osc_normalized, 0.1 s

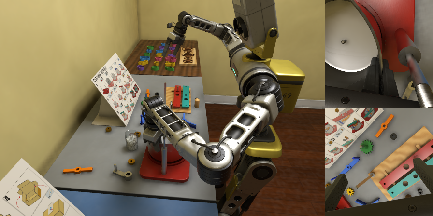R 407 -390 299, 38 1 -93, -46 -87 -20, 110. L 399 208 111, -4 -13 -99, 36 92 -14, 3. Base. Camera 306 887 705, 9 -85 -52, -99 -11 0

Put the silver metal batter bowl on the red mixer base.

[0.000, 0.000, 0.000, 0.000, 0.000, 0.000, -1.00, -0.003, -0.001, -0.019, 0.000, 0.000, 0.000, 1.00, 0.000, 0.000, 0.000]
